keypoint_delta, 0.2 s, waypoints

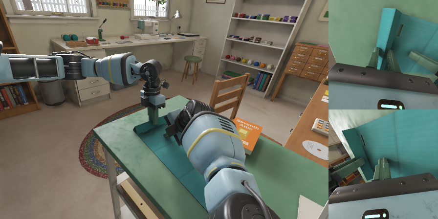R 42 414 490, -35 80 48, 50 60 -63, 0. L -17 400 565, 8 99 -9, 60 -12 -79, 22. Base. Camera 429, 4 52 85, 100 -7 0

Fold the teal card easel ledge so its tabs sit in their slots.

R500516502502505495502504494 L491511517510493483516500475 B500500500
